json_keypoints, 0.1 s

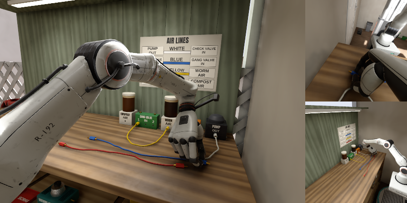R 559 -309 7, -1 -36 -93, -98 18 -7, 0, tips 25 50 154, 27 78 157, 9 64 89, -14 61 80, -31 59 73. Base. Camera 6 -312 329, 93 32 -19, 34 -94 4
{"arm": {"points": [559.6, -265.0, 119.1, 568.8, -310.3, 7.9, 549.2, -306.7, 6.6], "thumb": [25.0, 50.2, 154.3], "index": [26.8, 77.5, 156.9], "middle": [9.4, 63.8, 89.2], "ring": [-14.2, 61.0, 80.0], "little": [-31.0, 59.4, 72.7]}, "base": [0.0, 0.0, 0.000]}

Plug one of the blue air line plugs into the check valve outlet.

{"arm": {"points": [554.4, -263.8, 135.3, 571.0, -307.0, 24.2, 551.1, -306.1, 22.6], "thumb": [26.5, 64.2, 147.3], "index": [29.2, 63.5, 148.9], "middle": [9.4, 64.8, 87.2], "ring": [-15.2, 62.0, 77.4], "little": [-31.0, 59.8, 71.2]}}
